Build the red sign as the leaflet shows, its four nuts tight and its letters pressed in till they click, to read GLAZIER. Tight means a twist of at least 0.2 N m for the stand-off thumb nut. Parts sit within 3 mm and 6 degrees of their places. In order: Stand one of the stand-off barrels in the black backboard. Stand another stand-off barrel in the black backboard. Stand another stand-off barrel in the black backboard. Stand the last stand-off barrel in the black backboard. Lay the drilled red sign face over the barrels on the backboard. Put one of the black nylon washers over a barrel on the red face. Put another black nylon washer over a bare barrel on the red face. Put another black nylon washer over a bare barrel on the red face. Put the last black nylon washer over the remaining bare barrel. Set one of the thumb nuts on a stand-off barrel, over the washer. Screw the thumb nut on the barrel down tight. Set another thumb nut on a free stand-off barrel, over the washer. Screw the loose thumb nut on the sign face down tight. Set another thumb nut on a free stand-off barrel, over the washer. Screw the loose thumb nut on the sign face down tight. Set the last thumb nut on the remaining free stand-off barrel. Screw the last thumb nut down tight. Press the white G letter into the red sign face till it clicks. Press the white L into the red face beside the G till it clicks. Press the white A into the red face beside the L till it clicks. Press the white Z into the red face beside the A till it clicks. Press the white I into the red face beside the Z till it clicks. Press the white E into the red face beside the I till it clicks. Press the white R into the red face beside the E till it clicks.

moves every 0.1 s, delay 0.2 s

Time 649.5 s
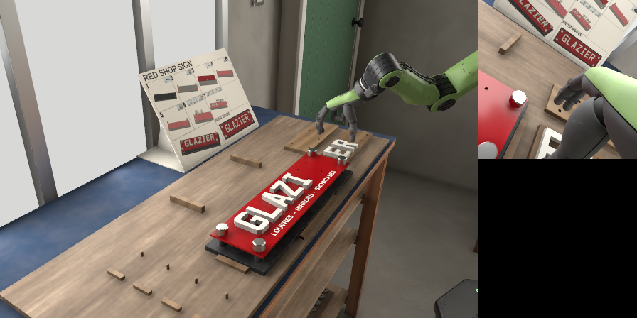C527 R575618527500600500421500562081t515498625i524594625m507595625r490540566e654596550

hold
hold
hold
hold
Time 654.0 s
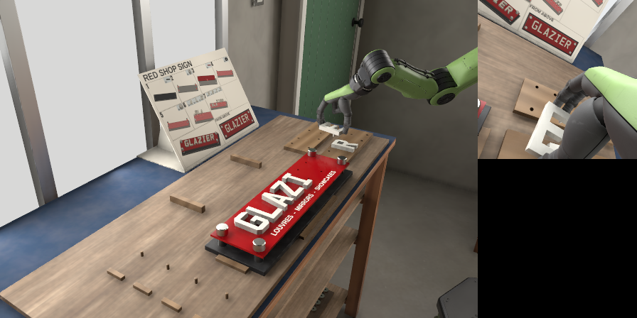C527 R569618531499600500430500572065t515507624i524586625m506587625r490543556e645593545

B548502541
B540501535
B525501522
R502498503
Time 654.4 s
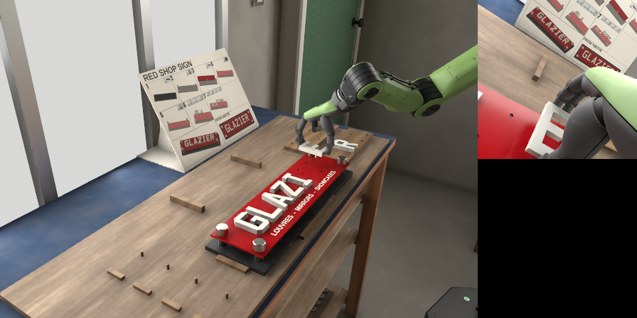C527 R549619494500600500421500562065t515507624i524586625m506587625r490543556e624593520

hold
R503498503
hold
hold
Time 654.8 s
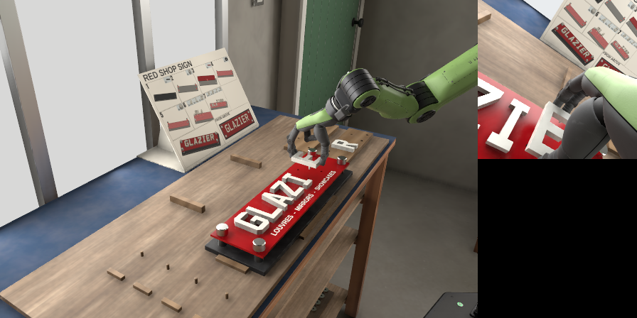C527 R546619488500600500420500560065t515507624i524586625m506587625r490543556e622593517

hold
hold
hold
hold
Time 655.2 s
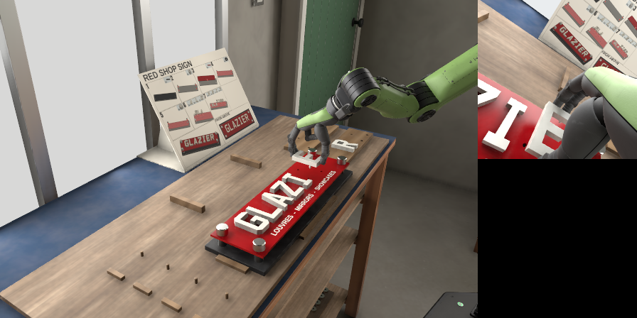C527 R546619487500600500420500560065t515507624i524586625m506587625r490543556e622593517

hold
R499513499500497500500
R499523500501495499500
R500517501
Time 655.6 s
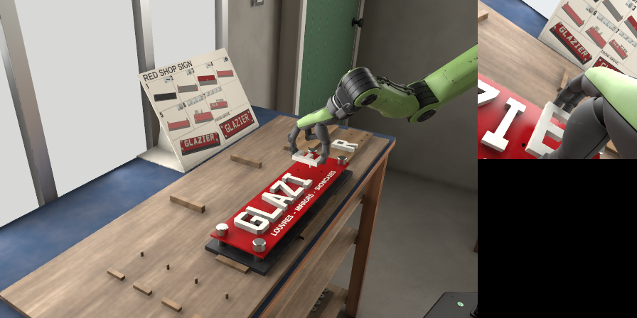C527 R546619487500600500420500559065t515507624i524586625m506587625r490543556e623594517

R500505500500499500500
R500500499
hold
R500500500
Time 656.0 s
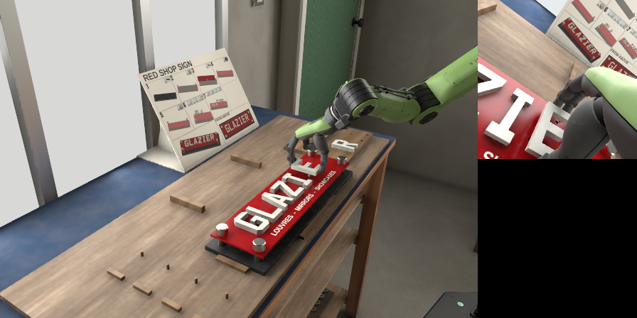C527 R546625488501600501417500556065t515507624i524586625m506587625r490543556e624595517

R499501500
R499503499499500501500
R500504499
R501504500
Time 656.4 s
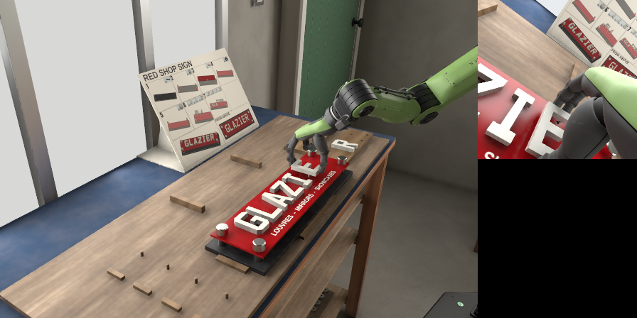C527 R545626488501600500417500556065t515507624i524586625m506587625r490543556e624595517

R501504500
R500505500
R500505500499500501500
R501505500
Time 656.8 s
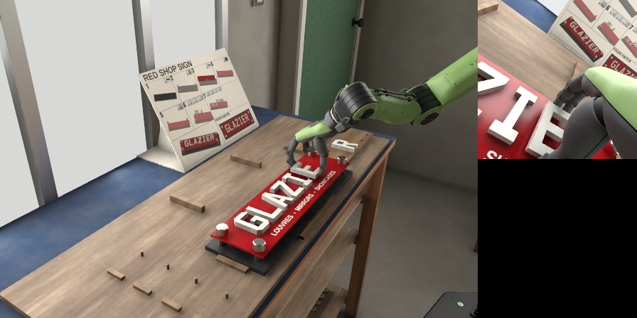C527 R546628487500600500417500556065t515507624i524586625m506587625r490543556e625596518

R501504500
R500504500
hold
hold
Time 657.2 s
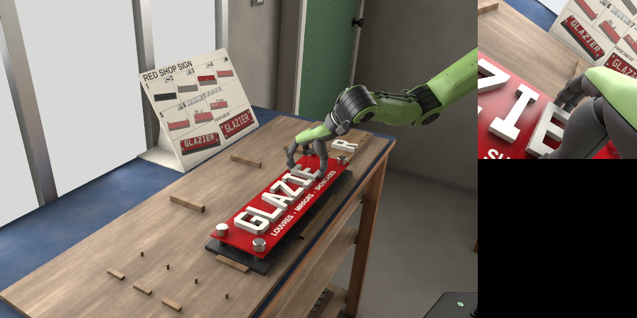C527 R546629488499600499417500556065t515507624i524586625m506587625r490543556e625596518

R500501500
R500498499
hold
hold
hold
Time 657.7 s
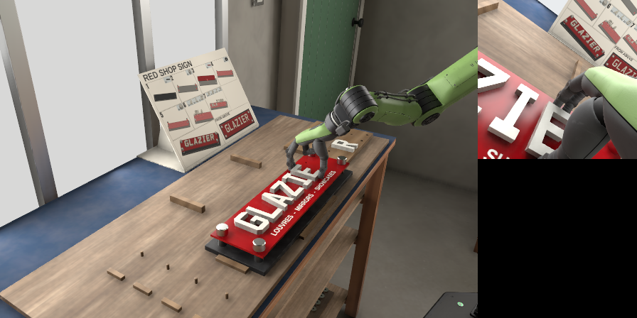C527 R546629488499600499417500556065t515507624i524586625m506587625r490543556e625596518

Rt501509500i499495500m501495499
Rt500499500i500499500m500499500
Rt500498500i500501500m500501500
Rt500498500i500503500m500503500
Rt500497500i500504500m500504500
Rt500494500i500507500m500507500r500499502
Ri500505500m500505500r500499505
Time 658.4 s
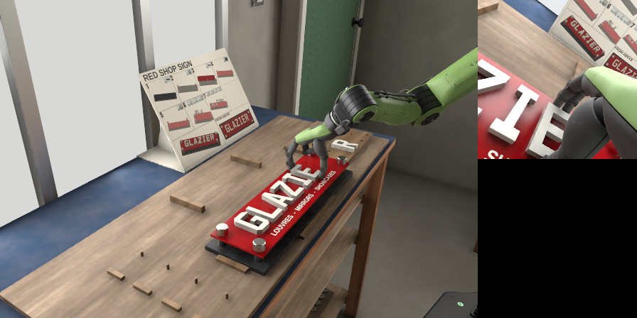C527 R545629487499600499417500556070t515504624i523589626m506589625r490543556e625596518

Rt500497500r500499505
Rr500499506
Rr500499505
R501497500500501499500
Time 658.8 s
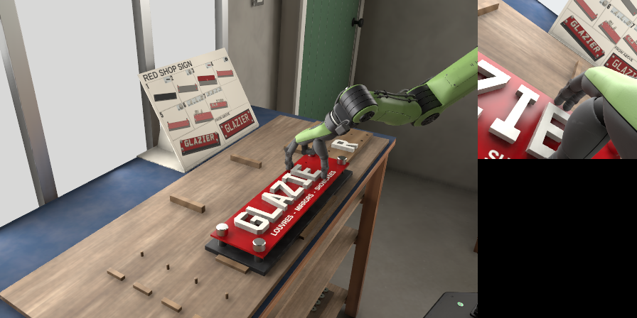C527 R545629487499600499417500556081t514498624i523594626m506595626r490541561e625596518

R501491500
R501483499500502500500r500500501
R504475498500503500500
R512476493501500500500
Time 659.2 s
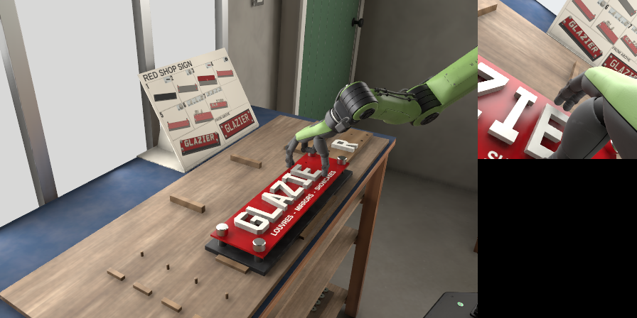C527 R546626487500600499418500557081t514498624i523594626m506595626r490540565e625596518

R524487487501494499500
R525497487501493499500
R512499493
hold
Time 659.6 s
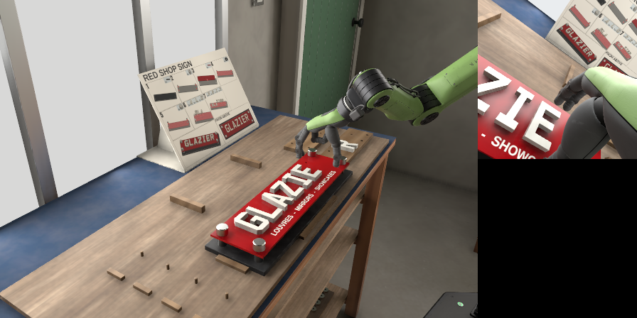C527 R554619483500600500415500553081t514498624i523594626m506595625r490540566e626597518

R499501499
hold
hold
B499500499
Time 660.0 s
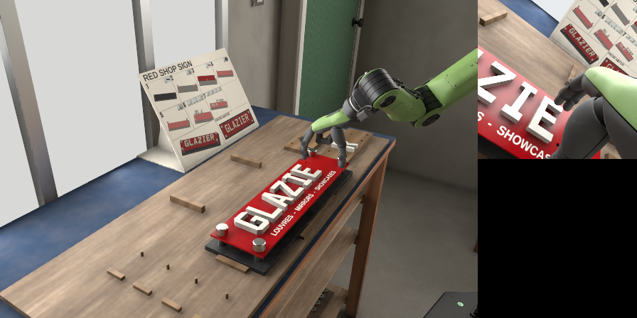C527 R554619483500600500415500553081t514498624i523594626m506595625r490540566e626597518

B491500489
B476501473
B462501460
R505497505 B453501455
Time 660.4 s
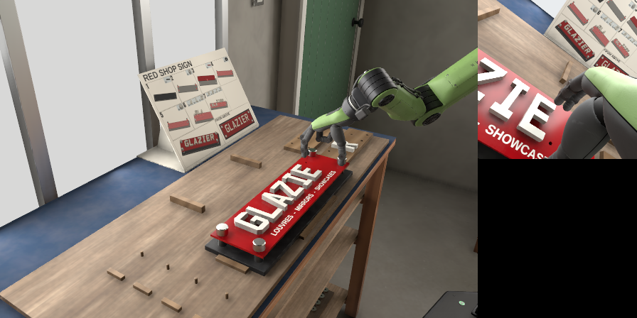C527 R556619490501600501417500556081t514498624i523594626m506595625r490540566e627597521

B450501450
B454501452
R499500498 B465500462
B481500479
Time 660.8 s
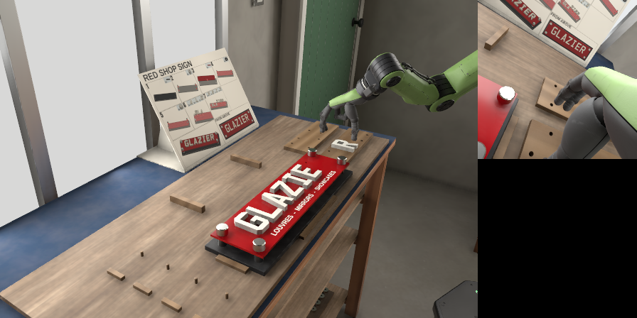C527 R579618534500600500428500569081t514498624i523594626m506595625r490540566e656597553

hold
R496502496
hold
hold
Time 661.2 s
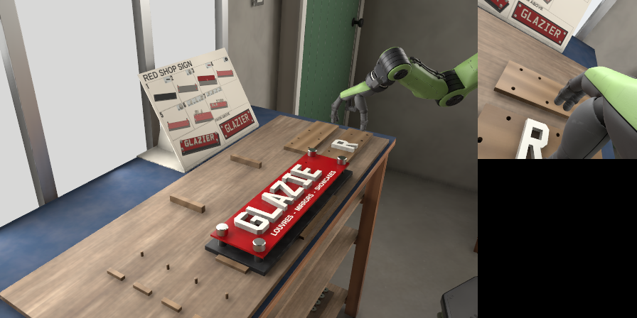C527 R584618541500600500430500572081t514498624i523594626m506595625r490540566e662597559

hold
hold
hold
hold
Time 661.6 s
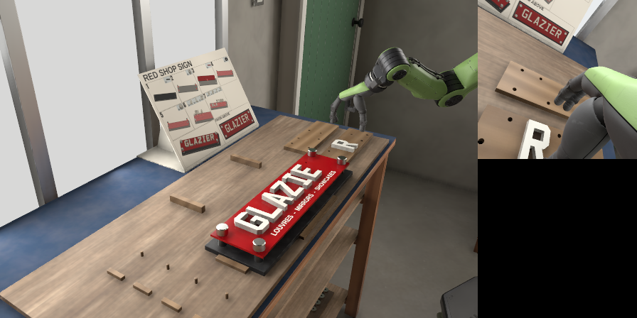C527 R584619542500600500431500572081t514498624i523594626m506595625r490540566e662597559

hold
hold
R498519498500496500500
R496539496500491501500
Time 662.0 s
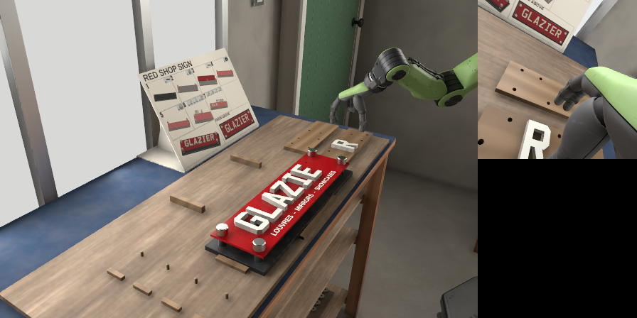C527 R584619542500600500431500572081t514498624i523594626m506595625r490540566e662597559

R497541498500491501500
R499531500499494501500
R500518499499497501500
R501506499
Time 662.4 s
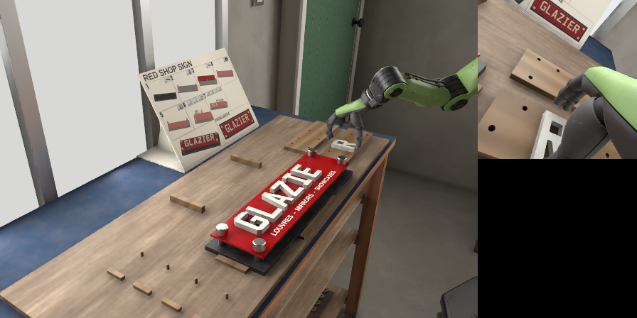C527 R582634541500600499423500564081t514498624i523594626m506595625r490540566e667601559

hold
hold
Rt501504500i500497500m500496500
Rt501508500i500494500m500494500
Rt501509501i500496501m500496500r500500499
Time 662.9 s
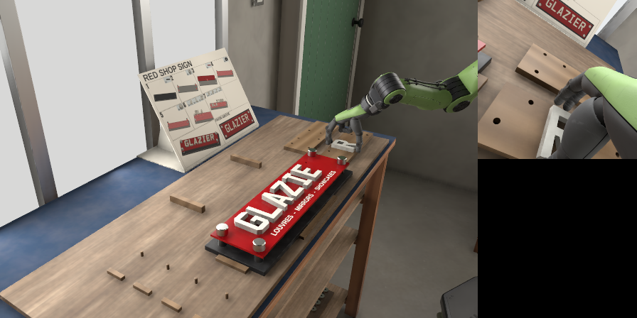C527 R583636541499600499422500563081t514498624i523594626m506595625r490540566e668602559

Rt500502500i500498500m500498500r501500500
Ri500497500
Rt500497500i500499500r500500501
Rt500498500i500497500
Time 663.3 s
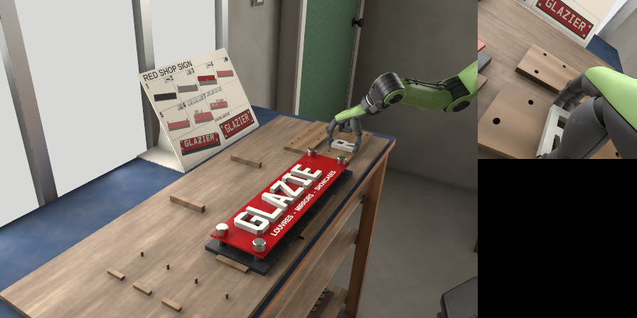C527 R583636541499600499422500563070t515504625i523588626m506590626r491540566e668601559

hold
Rt500499500
Rt500502500i500501500m500498500
Rt500516500i500494500m500492499r500500498
Rt501522499i500491499m500489498r500500497
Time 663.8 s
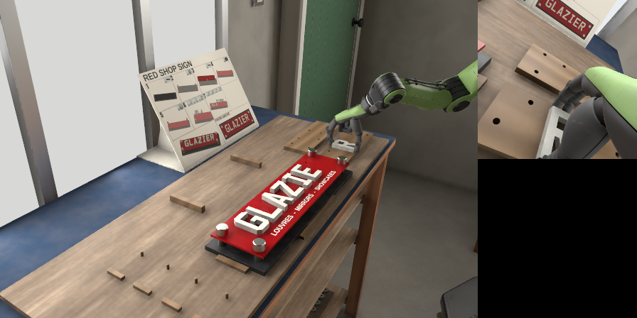C527 R583636541499600499422500563070t515502625i523586626m506589626r490540566e668601559

Rt500514500i500495500m500494499r500500498
Rt500502500i500503500m500502500r500500501
Rt500494500i500508500m500507500
Rt500492499i500509499m500507500r500500502
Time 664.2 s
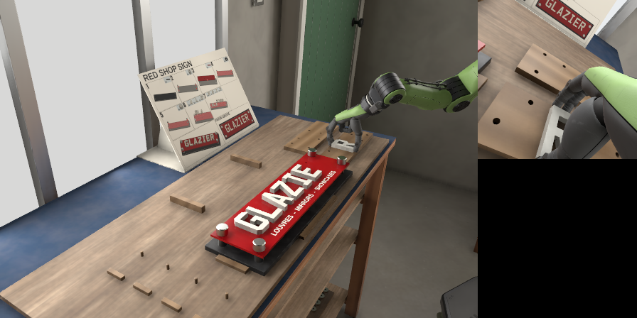C527 R583636541499600499422500563067t515506625i524587626m506588625r490540564e668601559

Rt500492499m500505500
Rt500497500i500502500m500502500
hold
hold
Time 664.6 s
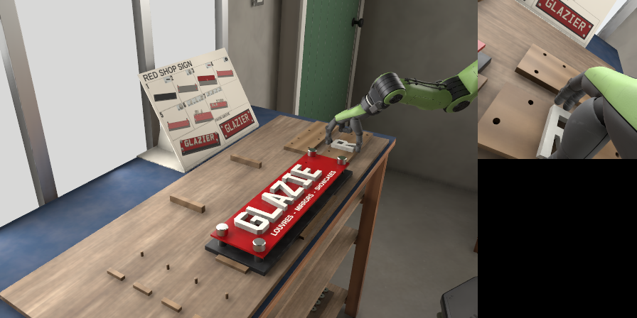C527 R583636541499600499422500563082t515498624i524595625m507595625r490540566e668601559

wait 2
R500489500501501499500
R500479500501502499500
R500484499
R500495500
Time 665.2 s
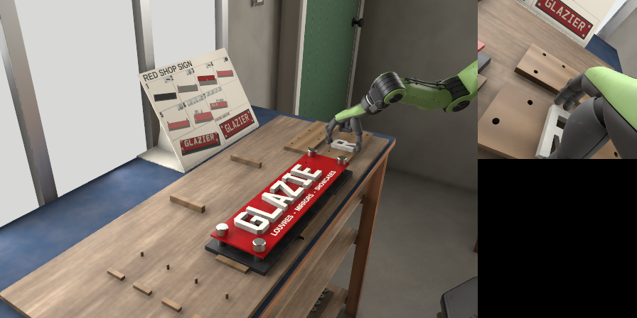C527 R583632541500600500423500564082t515499625i524595625m507595625r490540566e666600559

R500499500
hold
R500502500
R500511501
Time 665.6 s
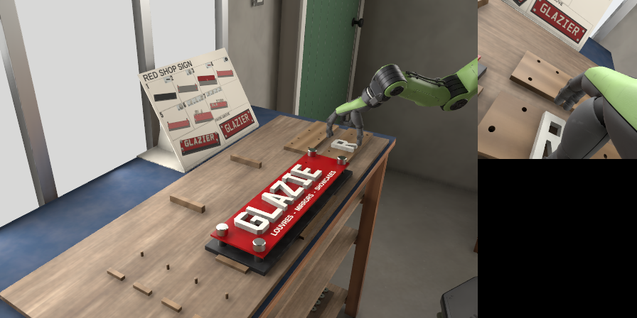C527 R583630541500600500424500565082t515499625i524595625m507595625r490540566e666600559

R499519501499499500500
R500515501
R500506500
hold
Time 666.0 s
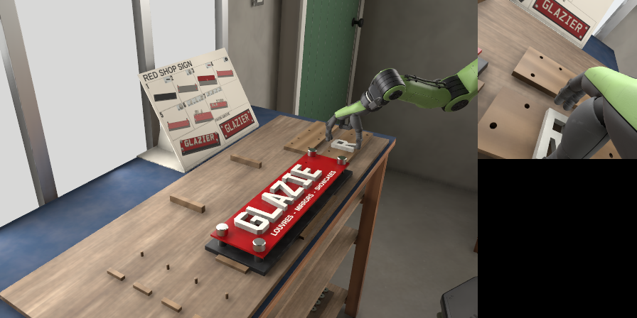C527 R582634541500600499423500564082t515499625i524595625m507595625r490540566e667601559

hold
Rt500503500i500496500m500496500
Rt500510500i500489500m500489500
Rt500502500i500499500m500498500
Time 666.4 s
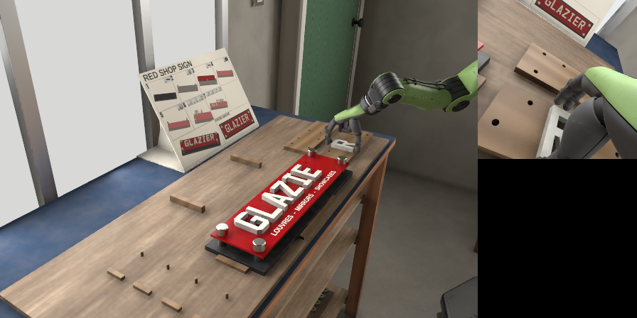C527 R582636541500600499423501564080t515499625i524594625m507594625r490540566e667601559

Rt500513500i500494500m500494500r500500498
Rt501524499i499489500m500489499r500500497
Rt502534495i499483499m499483497r500500497
Rr500500497
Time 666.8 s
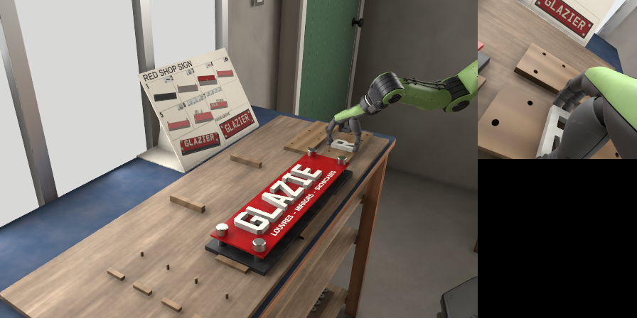C527 R582636541500600499423501564066t515506625i523587626m507588625r490540564e667601559

Rt502533495i499484499m499483497r500500497
Rt502531495i499485499m500484497r500500497
Rt501528496i499487499m500485498r500500497
Rt501526497i499488499m500487498r500501497
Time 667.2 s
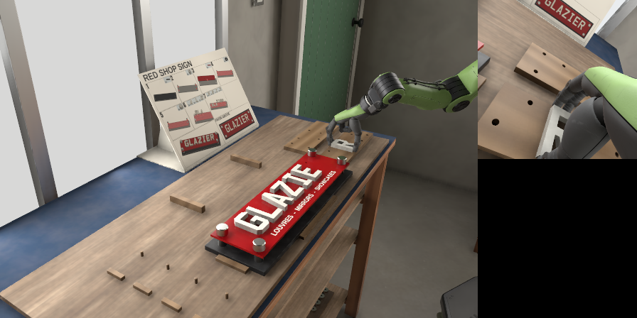C527 R582636541500600499423501564065t515507625i523586626m506587625r490540561e668601559

Rt501524497i500489499m500488498
Rt501522498i500491500m500489499r500501498
R500496500t500520499i500492500m500490499r500501498
R500490500501500500500t500518499m500491499
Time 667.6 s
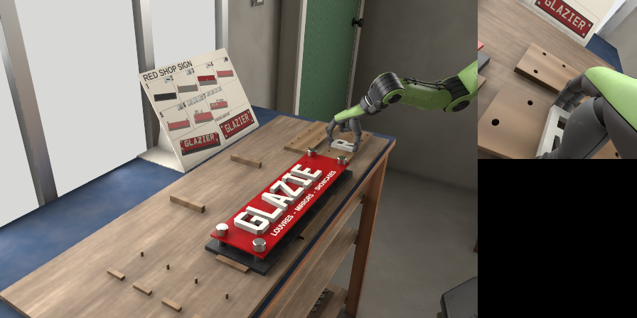C527 R582636541500600499423501564065t515507625i524586625m507587625r490542558e668601559

R500480500502501499500i499492500r500501499
R500469499501503499500t501519499
R500466503500507500500t501520499m499490499
R500471510500511500500
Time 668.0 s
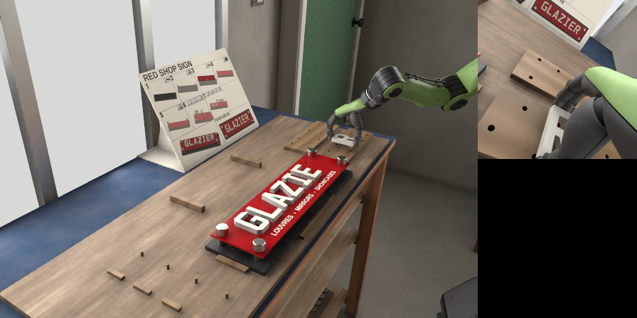C527 R582627541501600501424500565065t515506625i523586625m507588625r490543556e664599559

R500481516500514500500i500491500
R499492520499515500500t501521499m500489499
R499498517500512500500t501521498
R500500508t501522498i499490500
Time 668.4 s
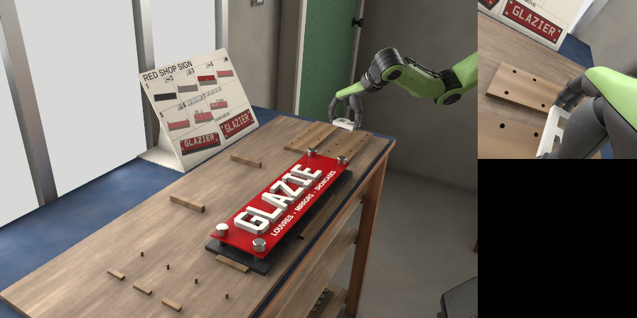C527 R582619546500600500436500577065t515507625i523586626m506588625r490543556e661596559

Rm500488498
hold
Rt501522498
B504500504
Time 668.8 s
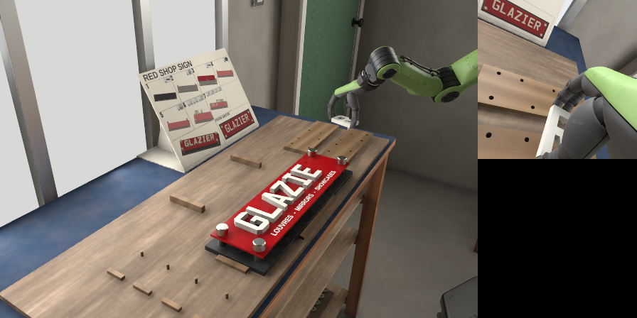C527 R582619549500600500442500582065t515507625i523586626m507588625r490543556e660594561

B516500516
B531501532
B544502548
R496502495 B550503554
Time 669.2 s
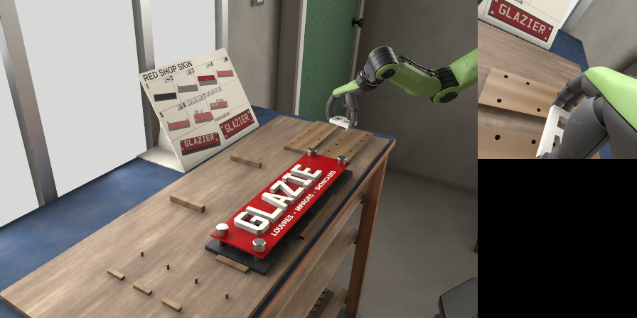C527 R575618540500600500439500579065t515507625i523586626m507588625r490543556e652594554

B548503551
B540502542
B527501528
R503498503
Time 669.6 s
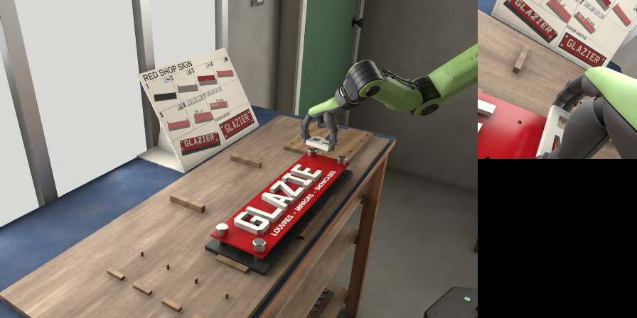C527 R555619505501600500429500571065t515507625i523586626m507588625r490543556e632594533

R502499503
hold
hold
hold
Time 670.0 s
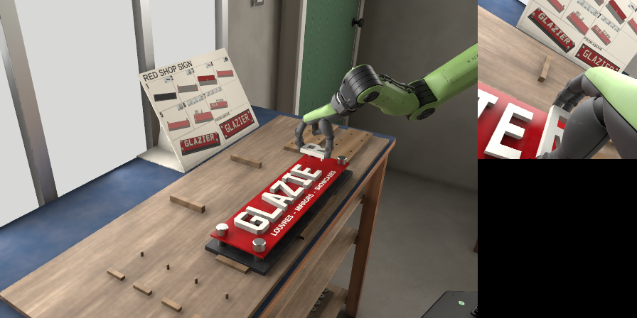C527 R552618497500600500427500568065t515507625i523586626m507588625r490543556e625594524

hold
hold
hold
hold
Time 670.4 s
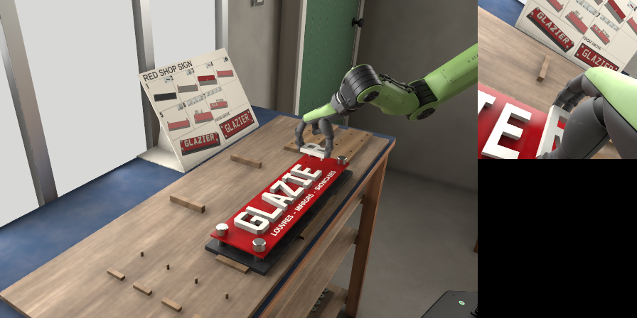C527 R551619497500600500427500568065t515507625i523586626m507588625r490543556e625594524

hold
R500513497500496500500
R501524496501492500500
R501518498501494499500
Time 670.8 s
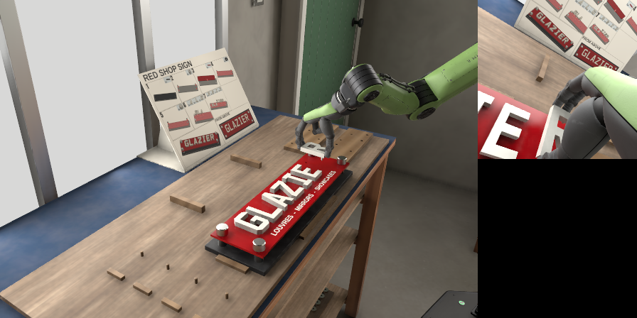C527 R551621497500600500425500567065t515507625i523586626m507588625r490543556e626595525

R500505499500498500500
hold
hold
hold
